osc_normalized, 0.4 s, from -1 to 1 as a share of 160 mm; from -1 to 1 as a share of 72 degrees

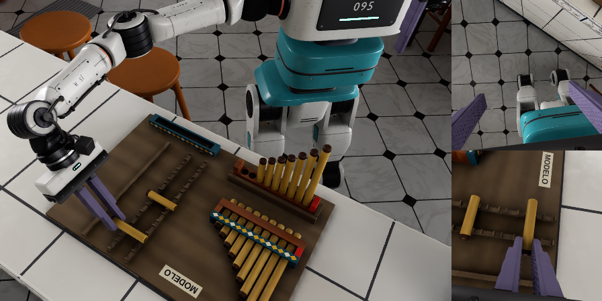R 481 -606 962, 33 38 -87, 76 -64 1, 14. L 289 97 1200, 0 0 -100, 0 -100 0, 128. Base. Camera 894 -470 1668, -62 14 -77, 17 98 4

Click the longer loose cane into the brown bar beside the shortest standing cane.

[-0.047, 0.186, 0.312, -0.160, -0.193, 0.256, 1.00, 0.000, 0.000, 0.000, 0.000, 0.000, 0.000, -1.00, 0.000, 0.000, 0.000]
